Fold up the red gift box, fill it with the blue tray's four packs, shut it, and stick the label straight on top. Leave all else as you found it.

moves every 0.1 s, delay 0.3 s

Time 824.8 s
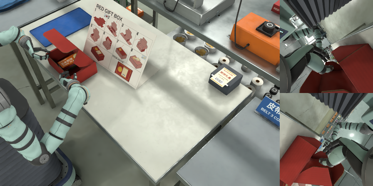C551 R415740469511527596401500511022t512522604i517557606m503557606e398747367 L377741507596528506494500600022t512478604i517443605m503443605e267734505

hold
hold
R503499498496503507500t500494501i500506500m500505500 L502491495496499503500t500506500i500494500m500494500
R507499497493505513500t500489501i500511500m500511500e504499500 L505484491492497507500t500512500i500488500m500488500
R509499498492506515500t500484500i500515499m500515499 L506481490491496508500t500516500i500484500m500484500
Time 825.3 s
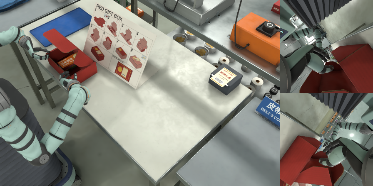C551 R415740469511527596401500511022t512522604i517557606m503557606e398747367 L377741507596528506494500600022t512478604i517443605m503443605e267734505

R508500498492506516500t500482500i500517500m500517500 L506481490490496508500t500513500i500488500m500488500
R508500498492506516500t500482500i500518500m500517500 L506481490490496508500m500493500
R508499499493505516500t500483498i500514500m500517500 L506482490491496508500
R508499499493506516500i500510498 L506483490491496507500
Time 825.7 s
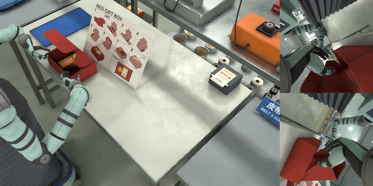C551 R418740468511537592403486518042t512513605i517567606m503567606e400746367 L379737504593536507490509599043t512488604i517432605m503432605e267731508

R508500499492506515500 L506483490491496507500
R508499500492506515500 L506483491491495508500
R508499500492506515500 L506484491491494508500
R507500501492505515500 L506485491491494507500
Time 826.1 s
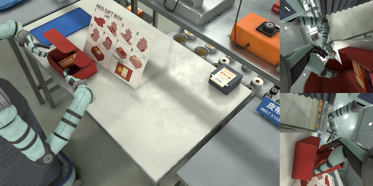C551 R422741468508550586411465529081t512492604i518586605m503588606e403745366 L382730500587548506481521596057t512496604i517426605m503426605e270726515

R507500501492505516500e507497503 L506485491491494507500
R507499501492506516500e506498503 L506486492492494507500
R507499502491506515500e508497503 L506486492492493507500
R506500503491506515500e509496503 L507486492492493507500
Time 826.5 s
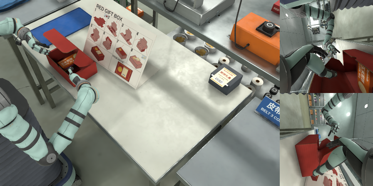C551 R425742468502562578424450541081t512490603i517587605m503589605e407743366 L384723496581559506470531590058t512496604i517426605m503426605e274721521

R506500503492506515500 L507487493492492507500
R507499502492506515500 L507488493492492507500
R507499503492506515500 L507488493492492506500
R506500503492506515500 L507489494493491506500
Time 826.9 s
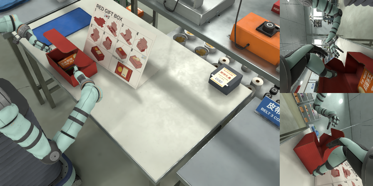C551 R428743469492571570442440555081t512490603i517587605m503589605e411742367 L387718493573568506457538582058t512496604i517426605m503426605e280718525

R506500504492506515500 L506489495493491506500
R506500504491505515500 L507489495493491506500
R505500504491505515500 L507490495493491506500
R505499505492506515500 L507491496493491506500
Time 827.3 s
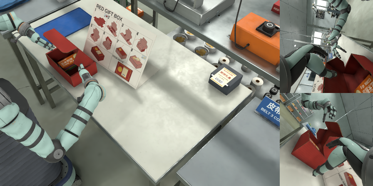C551 R431743470481577561462436567081t512490603i517587605m503589605e415740368 L391714491564576507443542571058t512496604i517426605m503426605e286716527

R505500505492506515500 L507492496493490506500
R505500505492506515500 L508492496494490505500
R505500505491506515500 L508492497494490505500
R505500506491506515500 L507493498494490505500
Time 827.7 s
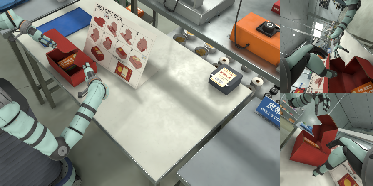C551 R433744472467578553483440578081t512490603i517588605m503589605e419737369 L394710489556583507430543558058t512496604i517426605m503426605e294715528

R505500506492506515500 L507493498495489505500
R504500506492506514500 L508494499495489505500
R504500506491506514500e506497508 L508494499495489504500
R504501506491506515500e506497509 L508495499495489504500
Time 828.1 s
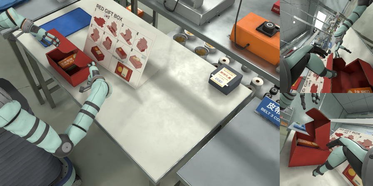C551 R435745474453575546503449586081t512490603i517588605m503589605e423735371 L397708488548588507419541542058t512496604i517426605m503426605e303713528

R504500507492506515500 L508495500495489504500
R504500507492506515500 L508495501496488503500
R503500507491506515500 L508496501496488503500
R503501507491506515500 L508497501496488503500
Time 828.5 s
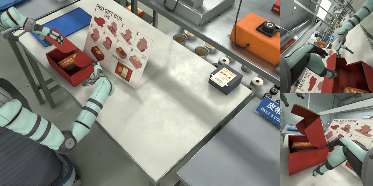C551 R437745477441569542522464591081t512490603i517588605m503589605e426733374 L401706488540591507410537524058t512496604i517426605m503426605e311711528

R503501507492506515500 L509496502496488503500
R503500507492506515500 L509497503497488503500
R502500508491506514500 L508498503497488503500
R502501508491506514500 L508497503497488502500
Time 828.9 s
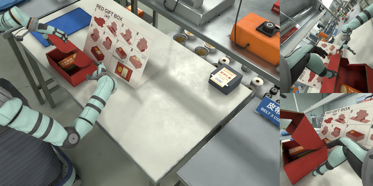C551 R439746480430560539535481592081t512490603i517588605m503589605e429730377 L405705488534594508406534507058t512496604i517426605m503426605e318708527

R503501508491506515500 L509498504497488502500
R502501508491506515500 L509498504497488502500
R502500508492506514500 L508499504498487501500
R502500508492506514500 L508499504498487501500
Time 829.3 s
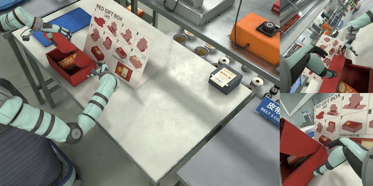C551 R440746484420546539546505589081t512490603i517588605m503589605e432728380 L409705490528596509405529486058t512496604i517426605m503426605e325706525

R501501507492506514500 L508498505498488501500
R500500504495504509500 L505498503499493501500
hold
hold
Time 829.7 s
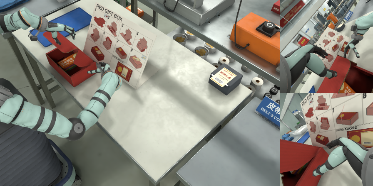C551 R442747487415534541550524583081t512490603i517588605m503589605e434726384 L413705492524597510409526469058t512496604i517426605m503426605e332704522

hold
hold
hold
R498498501
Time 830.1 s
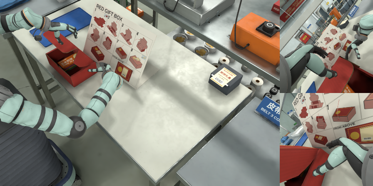C551 R442747489414527543550535579081t512490603i517588605m503589605e434725385 L415705493522597510411524460058t512496604i517426605m503426605e334703521

hold
hold
hold
hold
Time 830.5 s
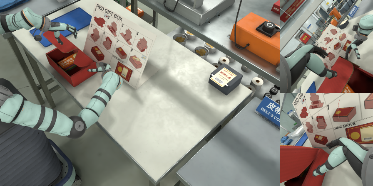C551 R442747489414527543550535579081t512490603i517588605m503589605e434725386 L415705493522597510411524461058t512496604i517426605m503426605e334703521

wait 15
Lt500501500
hold
hold
hold
hold
hold
hold
hold
hold
hold
hold
R497499501 L498499499
R489500507 L498501499
R480501513 L498504499
R477503513 L498505500
R480505509 L498505500
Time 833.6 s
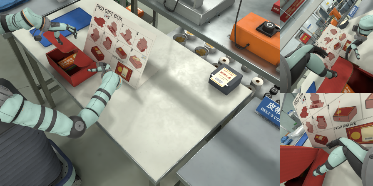C551 R441747490414527543550535579081t512490603i517588605m503589605e434725386 L415705493522597510411524461058t512497604i517426605m503426605e334703521

R487508503 L498505499
R495510500 L498506498
R499506499 L498512497
L497518497t501499500
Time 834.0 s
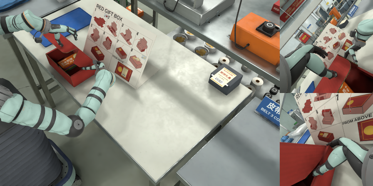C551 R433749494414527543550535579081t512490603i517588605m503589605e432727388 L415707493522597510411524461058t512497604i517426605m503426605e333705521

Rt493502501 L497521498
R498500500500500499500t492502501 L498522500
Rt491503501 L499522500t501499501
Rt490503501 L499522500
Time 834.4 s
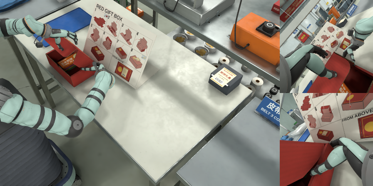C551 R432752494414527543550535579081t518488603i517588605m503589605e431729389 L414714492522597510411524461058t512497604i517426605m503426605e331708520

Rt490504501 L498521499500500499500t501498501
Rt489504501 L496521498501500497500t501496500
R499501500t488504500 L494521496503500493500t501495500
Rt488504500 L493520495504500490500t501493500
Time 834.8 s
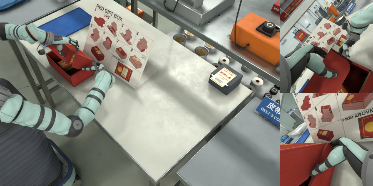C551 R432752495414527542550536579081t517488603i517588605m503589605e431728389 L414724492522597510411524460060t513498605i517426605m503426605e327713519

Rt487505501 L495512498503500492500t500493499
Li501500500
Rt487506501 L500500500t499496499i501501500
Rt486506500 Lt499499500i501503500
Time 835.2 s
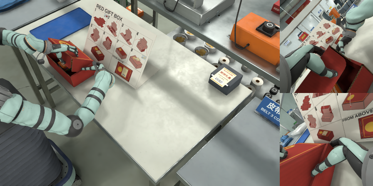C551 R432752495414527542550536579081t516488603i517588605m503589605e431728389 L412733490531594514414534462058t514496605i517425605m503426605e321720518

L500501500t498501501i501504500
Rt485507501 L497507498t498503502i500505501
L494514496500501501500t497503502i500505501
Rt484508500 L494512497497501507500
L496508499494500513500
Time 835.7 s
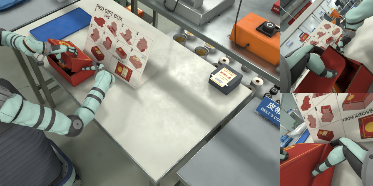C551 R432752495414527542550536579081t515488603i517588605m503589605e431728389 L412734490533593514415536462058t514496604i518425605m503426605e319721517

L497505499493500517500
Rt484508500 L497505498493500517500t499497500i498499499e516492498
Rt483508500 L496507496493500516500i497498499
Rt483509500 L495510495494500515500i496498499
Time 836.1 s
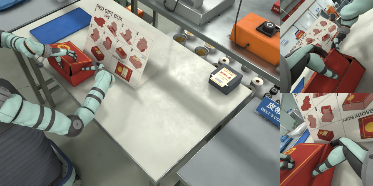C551 R432751495414527542550536579081t515489603i517588605m503589605e431728389 L409738488524597510412526461062t512501606i519427606m503426605e319722516

L496511496495500511500i498499499m500502500
Rt482510500 L498510498497500507500i501501500m500505500
L498506500m501507500
Rt482510500 L499502500i502501501m501508501
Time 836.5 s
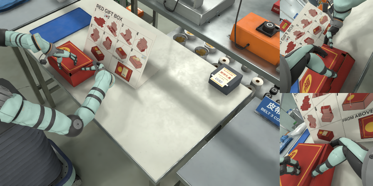C551 R432752495414527542550536579081t515488603i517588605m503589605e431728389 L407742486500600500408500460061t511498606i516425605m503423605e325720515

Lm501508501
Rt482510500
R501501498t490509502i500497501m500498500 L499500500t502504499i500504500m499502500
R509494491t496510502i500491501m500492500 L498494499t502498499i500509500m499505500
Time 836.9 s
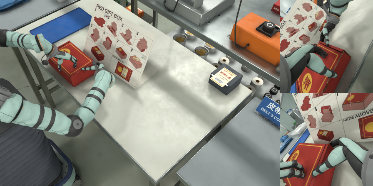C551 R432751495414527542550536579081t514488603i517588605m503589605e431728389 L407745486494600498409494460059t511498606i517425605m504427605e326720514

R518485483t498514502i500489501m500488500 L497487498t502493499i500512500m499505500
R523481476501502495500t499514501i500496500m500501500 L496482500500502501500t501491499i500507500m500505500
R523482470500504492500t501510500i500508498 L495481502500505501500t500490500i500505500m500505500
R520488467500507489500t501508499 L494486507500507501500t500489500i500503500m500505500
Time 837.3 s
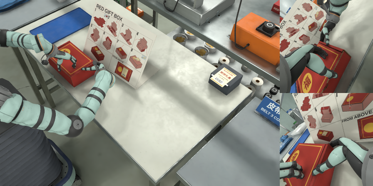C551 R434751493414527542550536578081t513492604i517584606m503587605e432727388 L406744486494600498409494460056t512499605i517429605m503431605e326720514

R516494467500508486500t500508500 L494492511500508501500t500493499i500506499m500503499
R515496468499509485500t501509499i500489501m500494500 L494495513501509501500t500500499i500501500m500502500
R515497468498509485500t500501500i500498501m500498500 L494496513501510501500t500498500
R515497468498509485500t500501500i500496500m500494500e494494467 L495497513500510501500t501489498i500506499m500503499
